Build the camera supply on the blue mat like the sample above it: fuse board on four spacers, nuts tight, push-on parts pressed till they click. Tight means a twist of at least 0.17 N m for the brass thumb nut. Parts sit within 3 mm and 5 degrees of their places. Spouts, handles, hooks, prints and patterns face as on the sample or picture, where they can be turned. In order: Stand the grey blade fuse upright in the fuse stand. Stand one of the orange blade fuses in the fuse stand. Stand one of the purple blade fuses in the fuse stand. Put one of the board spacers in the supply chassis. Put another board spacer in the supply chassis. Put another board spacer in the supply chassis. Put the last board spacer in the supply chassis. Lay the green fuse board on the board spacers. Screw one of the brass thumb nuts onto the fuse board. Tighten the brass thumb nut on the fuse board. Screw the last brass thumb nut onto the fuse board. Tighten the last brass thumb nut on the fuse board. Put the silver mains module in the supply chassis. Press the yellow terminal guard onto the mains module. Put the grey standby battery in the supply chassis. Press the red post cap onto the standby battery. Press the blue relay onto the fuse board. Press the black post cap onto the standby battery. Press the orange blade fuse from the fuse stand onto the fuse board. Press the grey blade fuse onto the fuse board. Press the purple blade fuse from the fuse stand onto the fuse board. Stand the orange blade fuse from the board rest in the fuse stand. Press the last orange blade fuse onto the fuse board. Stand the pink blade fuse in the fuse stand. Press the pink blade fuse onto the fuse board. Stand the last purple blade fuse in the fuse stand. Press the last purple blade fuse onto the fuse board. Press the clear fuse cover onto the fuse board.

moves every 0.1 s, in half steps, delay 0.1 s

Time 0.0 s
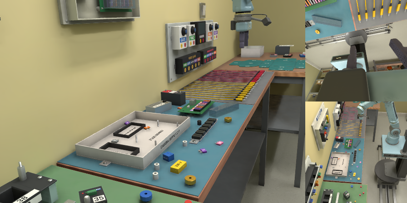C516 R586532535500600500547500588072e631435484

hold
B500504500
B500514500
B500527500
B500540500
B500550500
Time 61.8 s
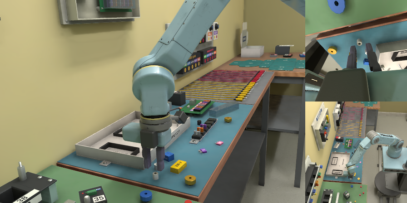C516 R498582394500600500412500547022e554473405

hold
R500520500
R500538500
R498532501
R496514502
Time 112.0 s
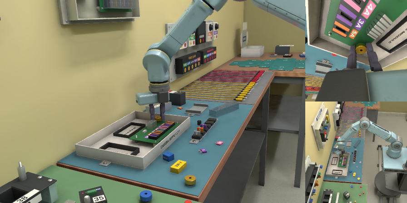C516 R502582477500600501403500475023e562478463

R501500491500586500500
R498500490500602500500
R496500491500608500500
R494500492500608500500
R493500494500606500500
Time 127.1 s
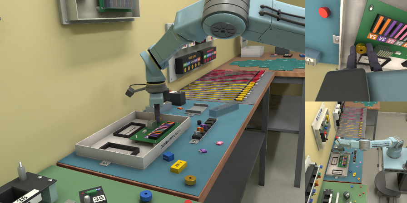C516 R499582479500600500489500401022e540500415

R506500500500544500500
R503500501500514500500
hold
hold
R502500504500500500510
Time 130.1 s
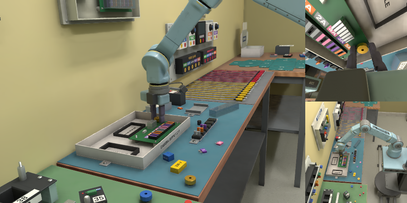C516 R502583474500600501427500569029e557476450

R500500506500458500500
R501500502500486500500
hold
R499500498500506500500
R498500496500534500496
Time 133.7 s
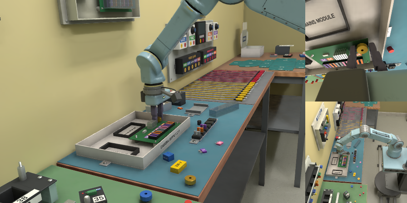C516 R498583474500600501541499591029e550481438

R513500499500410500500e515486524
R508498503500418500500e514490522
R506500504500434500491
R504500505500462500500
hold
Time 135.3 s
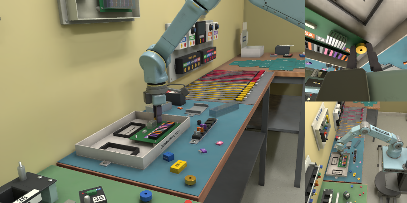C516 R500583474501600500473500596022e555478446

hold
hold
R500500500500504500511
hold
hold
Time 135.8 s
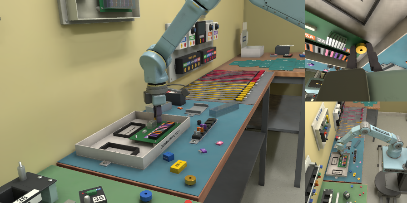C516 R500583474500600501478499598023e554478446

hold
hold
hold
R499498498
R500496496
R502486495
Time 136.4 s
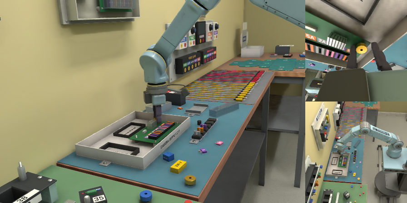C516 R500582474500600501479499598034e554478445

R500476496
R501466493
R503462481500498500500
R509474450
R512492421500498500500
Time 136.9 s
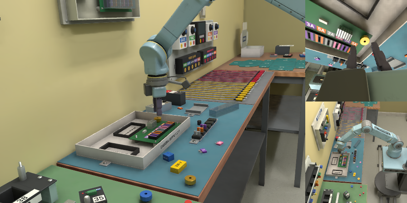C516 R501575470500600501478499598034e557473443

R516502404
R519506401500496500500
R520508398
R518508399499498498500
R518506399499498498500
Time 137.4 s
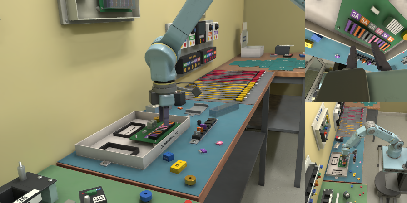C516 R506576443500600501476499597034e559466429

R518506399500496500500
R518508399
R518508399500498500500e507496430
R518508399500498500500
R520508398500496500500
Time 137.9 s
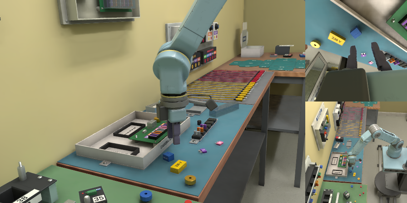C516 R510578416500600501474499597034e561463411

R518508399
R517506402499498498500
R515508413499498498500
R513510427500498500500
R508512453500498500500
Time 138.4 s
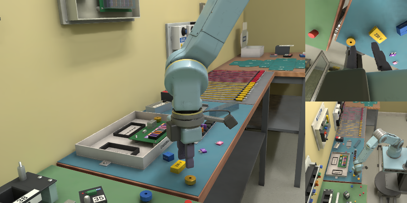C516 R515580390500600501472499596034e564464395

R505514476
hold
R501502497
hold
hold
hold
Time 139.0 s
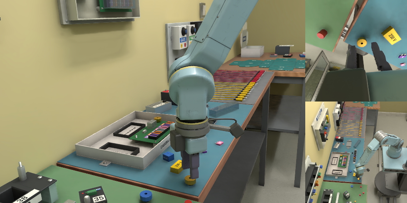C516 R516582385500600500471500596034e564466390

hold
R497500499
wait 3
R502520499
R503536501
R500530504
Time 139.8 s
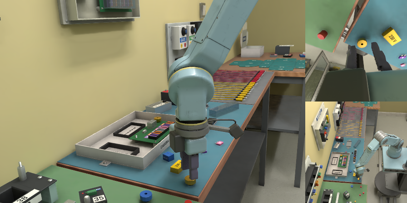C516 R516584385500600500471500596034e564467390

R500514504
hold
R500502500
R500500500500500500466
hold
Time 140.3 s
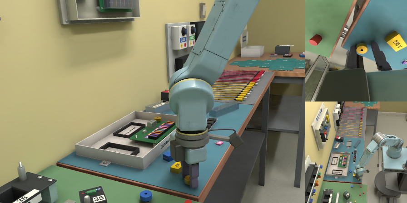C516 R516588385500600500471500596034e561469390

hold
hold
hold
hold
hold
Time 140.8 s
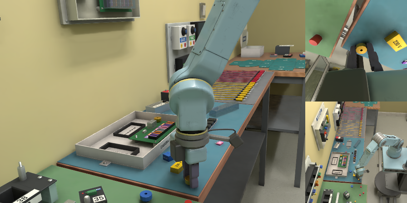C516 R516588385500600500471500596023e561469390

hold
R498488501
R495474509
R483462531
R468460557
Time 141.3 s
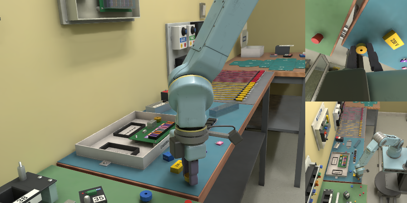C516 R516585386500600501471500596023e562468391

R457470577
R450480588
R446488594
R446490594
R446492594
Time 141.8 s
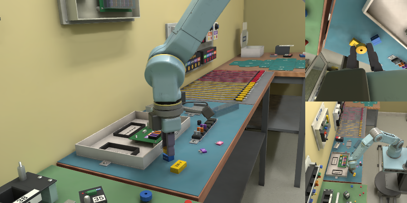C516 R504578407500600500471500596023e559467405

R448492593
R448492593
R449492591e476532547
R453500583
R462510568
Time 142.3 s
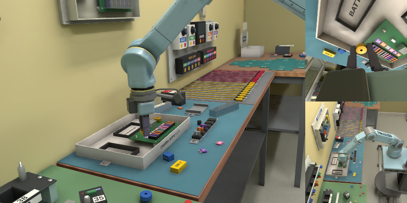C516 R490576432501600500471500596023e552474420

R475518543
R489520520
R498514505
hold
R500498500
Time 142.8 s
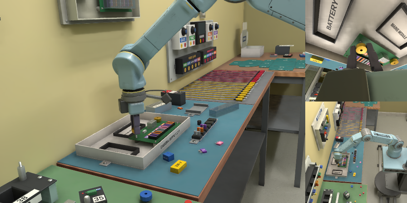C516 R484579443500600501471500596023e548482427

hold
hold
R500502500
R500506500
R500510500
R500510500
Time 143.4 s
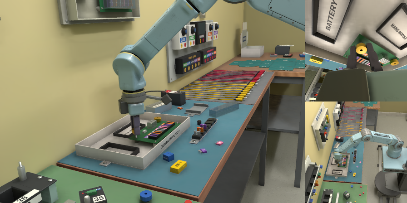C516 R484580443500600501471499596023e548482427

R500510500
R500512500
R500510500
R500500500
hold
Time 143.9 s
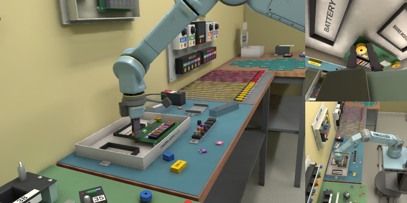C516 R484582443500600501471499596023e547483427

hold
hold
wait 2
R496500500500532500505
R491500499500566500500
R489500500501590502500
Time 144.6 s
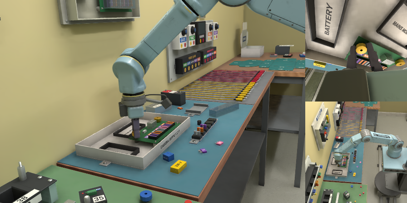C516 R483582443500600500487500599023e547483426

R488500503501604502500
R489500505500608500500
R490500507500608500500
R491500508500610500500
R493500509500610500500
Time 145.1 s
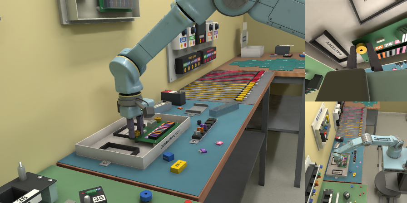C516 R481582444500600501575500566023e545487418

R496500510500610500500
R498500512500610500500e492526466
R500500511500610500500
R502500510500610500500
R504500509500608500500
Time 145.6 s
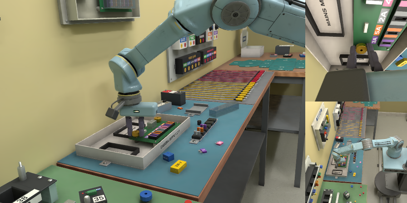C516 R480582447500600501595500467023e543494409

R506500508500608500500
R509500507500610500500
R510500504500610500500
R510500502500610500500e496532465
R511500500500608500500
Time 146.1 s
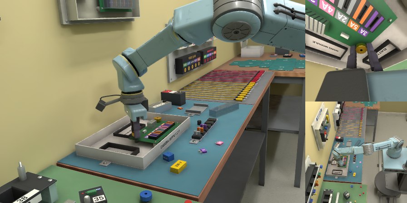C516 R482582448500600500520501402023e542500402

R510500498500596500500
R507500497500576500500
R504500498500546500500
hold
hold
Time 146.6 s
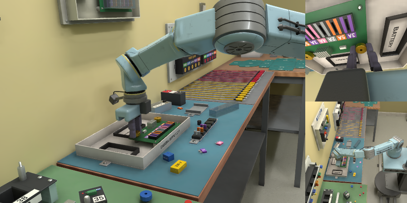C516 R484582448500600501453500411022e541507395

hold
R503500501500500500510
R502500504500494500507
R500500504500468500500
R493500505500438500500
R490500502500414500500
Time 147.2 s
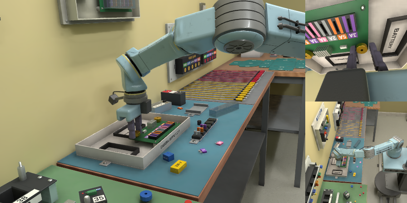C516 R484582449500600501463500407029e541505396

R487500501500398500500
R488500498500394500500
R488500497500394500500e502482525
R489500494500394500500
R492500491500394500500
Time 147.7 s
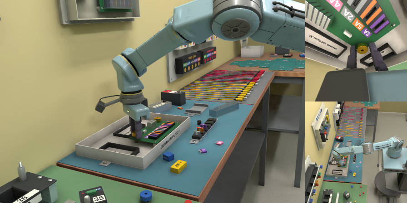C516 R481582449500600500552501415029e542499404

R493500490500392500500
R495500487500392500500
R497500488500394500500
R501498487500392500500
R503500488502394499500
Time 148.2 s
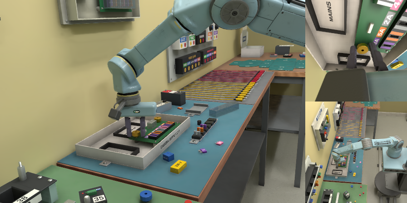C516 R479582446500600500600500500029e543493412

R505500487500392500500
R508500488500392500500
R509500492500394500500e509480522
R512500493500394500500
R512500497500394500500
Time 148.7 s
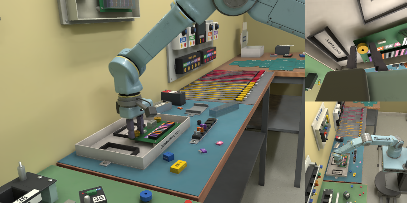C516 R481582443500600501553499585029e545487419

R513498501500394500500
R513500501500394500500
R512500503500392500500
R511500506500392500500
R510500509500394500500
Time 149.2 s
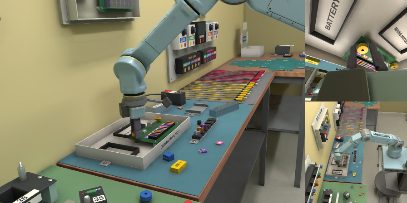C516 R484582443500600501455500589029e548482429

R508500509500394500500
R507500510500394500500
R503500512500394500500
R501500513498392501500e507504538
R499500513498392501500
